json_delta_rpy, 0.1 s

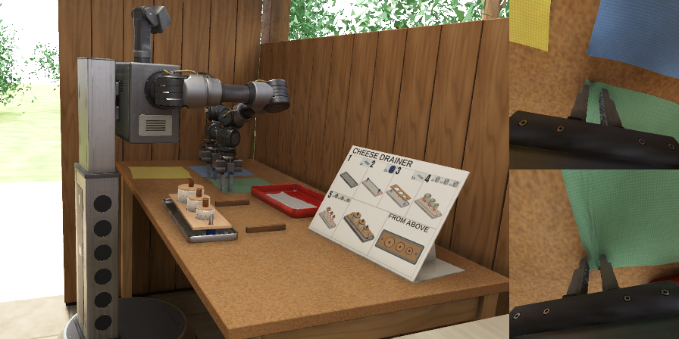R 368 -93 13, 0 0 -100, 99 -12 0, 19. L 405 124 13, 0 0 -100, 99 -13 0, 18. Base. Camera -469 -1709 458, 50 84 -19, 86 -50 6

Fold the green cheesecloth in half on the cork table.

{"right": {"position": {"x": 0.7, "y": -0.1, "z": 0.0}, "grip": 0.16}, "left": {"position": {"x": 1.0, "y": -0.2, "z": 0.0}, "grip": 0.15}}
